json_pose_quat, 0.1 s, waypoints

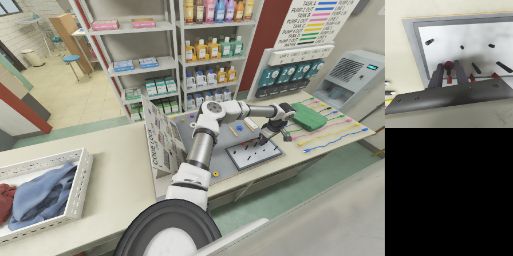R 508 -563 41, 0 0 -100, -17 99 0, 27. Base. Camera 244 -28 630, 64 -24 -73, -36 -93 0
{"arm": {"position": [0.508, -0.563, 0.041], "rotation": [0.002, -0.084, 0.996, 0.000], "gripper": 0.027}, "base": [0.000, 0.000, 0.000]}

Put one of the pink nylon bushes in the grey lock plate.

{"arm": {"rotation": [-0.002, -0.082, 0.997, 0.002], "gripper": 0.035}}
